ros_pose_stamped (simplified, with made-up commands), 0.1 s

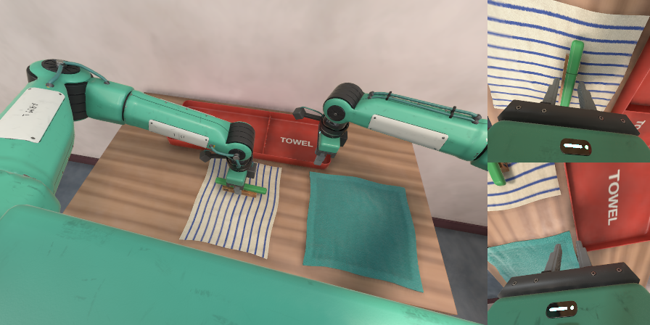R 581 -102 101, 1 1 -100, 100 1 1, 29. L 464 114 36, -1 0 -100, 100 0 -1, 37. Base. Head 14 55. Camera 126 17 671, 55 14 -83, 24 -97 0
right_pose: {position: {x: 0.5810, y: -0.1021, z: 0.1009}, orientation: {x: 0.702, y: 0.712, z: 0.005, w: 0.000}}
right_gripper: {position: 0.0291}
left_pose: {position: {x: 0.4642, y: 0.1137, z: 0.0358}, orientation: {x: -0.708, y: -0.706, z: 0.002, w: 0.004}}
left_gripper: {position: 0.0373}
base: {forward: 0.0000, left: 0.0000, turn_left: 0.000}
head: {pan: 0.243, tilt: 0.966}

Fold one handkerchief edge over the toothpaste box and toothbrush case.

right_pose: {position: {x: 0.5810, y: -0.1020, z: 0.1008}, orientation: {x: 0.702, y: 0.712, z: 0.005, w: 0.001}}
left_pose: {position: {x: 0.4642, y: 0.1135, z: 0.0420}, orientation: {x: -0.708, y: -0.706, z: 0.001, w: 0.004}}
base: {forward: -0.0001, left: 0.0002, turn_left: 0.000}
